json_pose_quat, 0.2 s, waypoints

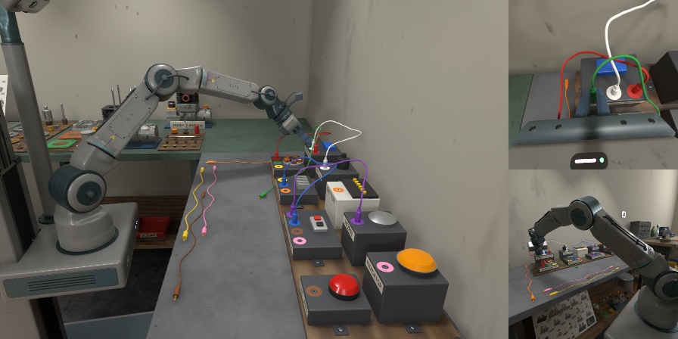R 788 225 116, 71 -11 -70, -15 -99 1, 10. Camera 366 -942 495, 17 91 -37, 98 -19 0
{"arm": {"position": [0.788, 0.225, 0.116], "rotation": [0.031, 0.919, -0.066, 0.389], "gripper": 0.010}}

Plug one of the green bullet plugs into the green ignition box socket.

{"arm": {"position": [0.788, 0.226, 0.118], "rotation": [0.030, 0.918, -0.066, 0.390], "gripper": 0.000}}
